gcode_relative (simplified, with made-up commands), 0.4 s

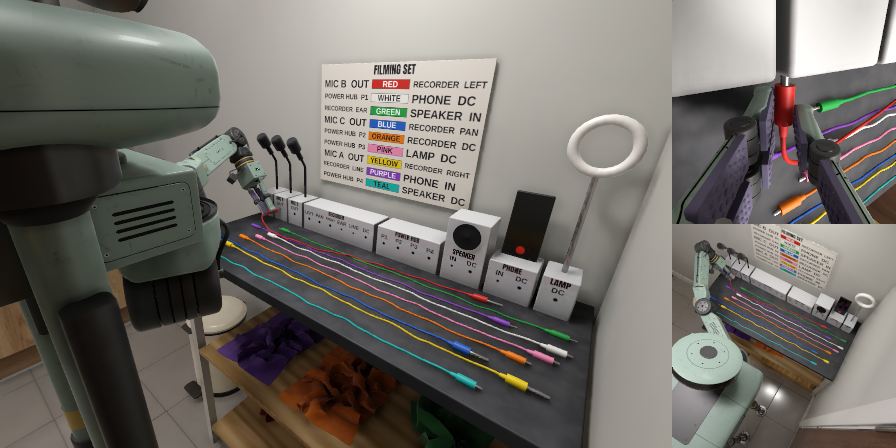R 706 380 902, 7 -59 -81, 2 -81 59, 13. Base. Camera 59 -414 1252, 73 58 -37, 63 -78 3

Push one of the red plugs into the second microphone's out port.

G91 G1 X17.8 Y-0.6 Z0.4 A0.0 B0.0 C0.0 S0.0
M100 (base) -0.3 -0.1 0.0
